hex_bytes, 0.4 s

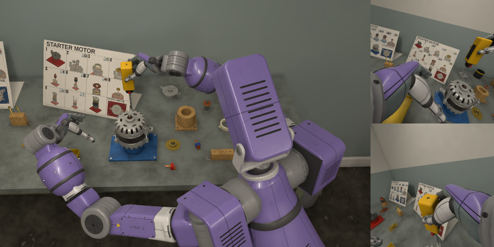R -189 813 993, -70 70 -11, -29 -14 95, 34, tips 24 28 127, 21 79 127, 3 75 128, -13 71 123. L -328 912 821, 62 71 34, 49 0 -87, 96, tips 15 12 123, 21 -106 124, 4 -106 125, -13 -107 122. Base. Camera 1151, 2 73 68, 100 -2 0

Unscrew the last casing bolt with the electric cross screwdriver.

7EE7FC812800800800CB8800800800800800800800800800800800800800800800800800800000800800800800800800800800800800800800800800800
